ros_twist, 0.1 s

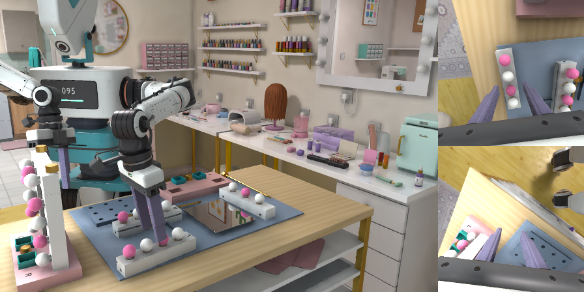R 392 83 100, 20 14 -97, -93 33 -15, 47. L 565 428 85, -13 11 -99, -68 -74 1, 59. Base. Camera 1317 703 503, -95 -15 -27, -16 99 1

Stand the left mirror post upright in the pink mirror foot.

right_twist: {linear: {x: 0.000, y: 0.000, z: 0.000}, angular: {x: 0.00, y: 0.00, z: 0.00}}
right_gripper: {position: 0.047}
left_twist: {linear: {x: -0.002, y: -0.004, z: -0.002}, angular: {x: 0.03, y: -0.02, z: 0.04}}
left_gripper: {position: 0.059}
cmd_vel: {linear: {x: 0.000, y: 0.000}, angular: {z: 0.00}}
